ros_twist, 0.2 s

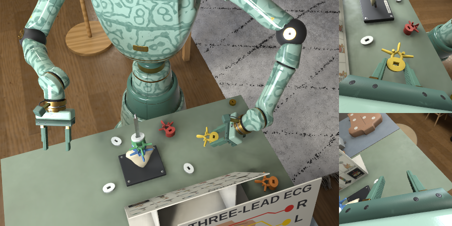R 595 -170 216, 64 9 -77, 15 -99 0, 61. L 364 324 61, 2 -66 -76, -100 -3 0, 45. Base. Camera 1144 300 1218, -59 -11 -80, -19 98 0

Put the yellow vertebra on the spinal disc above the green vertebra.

right_twist: {linear: {x: 0.000, y: 0.000, z: 0.000}, angular: {x: 0.00, y: 0.00, z: 0.00}}
right_gripper: {position: 0.061}
left_twist: {linear: {x: 0.052, y: -0.073, z: 0.176}, angular: {x: 0.01, y: 0.72, z: 0.14}}
left_gripper: {position: 0.035}
cmd_vel: {linear: {x: 0.000, y: 0.000}, angular: {z: 0.00}}
